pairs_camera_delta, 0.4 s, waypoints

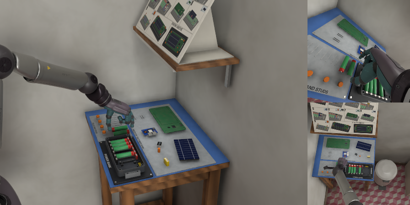R -129 93 1382, 1 89 46, 97 -13 22, 50, tips 15 2 124, 15 91 126, 6 43 74, -10 40 66, -22 39 60. Base. Camera 771, 0 -89 -47

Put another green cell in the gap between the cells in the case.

position x=-1 y=+6 z=+11 rotation rx=+0.2 ry=-2.5 rz=-1.2 grip=-1 thumb thumb_x=+0 thumb_y=+0 thumb_z=+0 index index_x=+0 index_y=+0 index_z=+0 middle middle_x=+0 middle_y=+0 middle_z=+0 ring ring_x=+0 ring_y=+0 ring_z=+0 little little_x=+1 little_y=+0 little_z=-1 | base forward=+0 left=+0 turn_left=+0.0
